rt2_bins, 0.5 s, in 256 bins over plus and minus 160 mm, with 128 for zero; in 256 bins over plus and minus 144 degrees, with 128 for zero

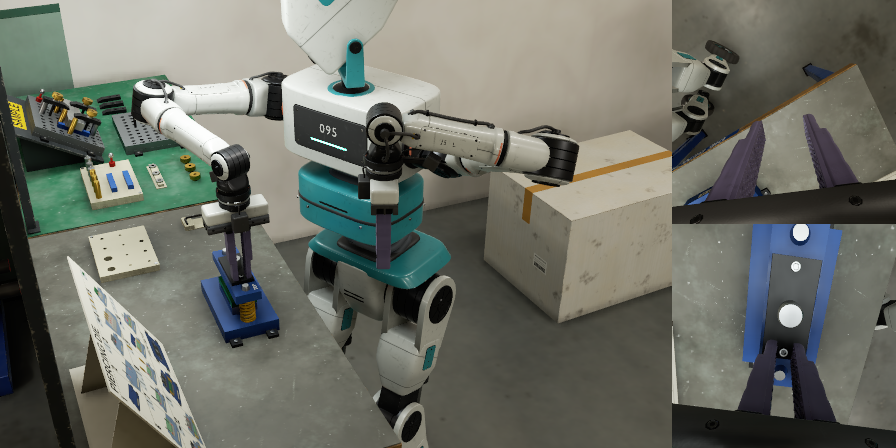R 393 -43 978, 0 0 -100, -87 49 0, 17. L 350 299 1136, 0 0 -100, 78 62 0, 44. Base. Camera 1433 1108 1994, -66 -56 -51, -64 77 -2

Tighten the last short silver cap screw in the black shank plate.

0 128 128 128 128 128 132 255 128 128 128 128 128 128 167 128 128 128
